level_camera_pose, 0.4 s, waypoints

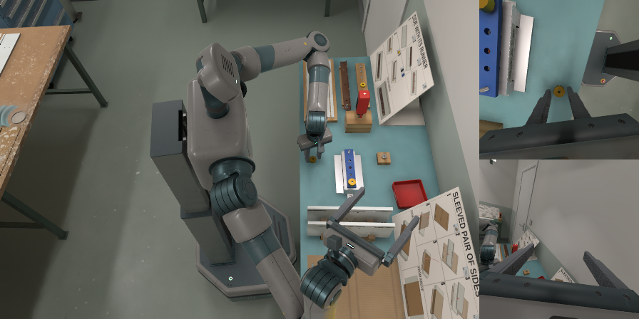R 246 883 371, 68 12 72, 73 -18 -66, 128. L 141 1422 839, 0 100 0, -96 0 -28, 41. Base. Camera 2300, -10 85 51, 99 12 0
R562721343568512572573482434128 L535856460500600500404500472041 B500500500

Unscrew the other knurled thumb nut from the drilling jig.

L543832451500600500419500558044
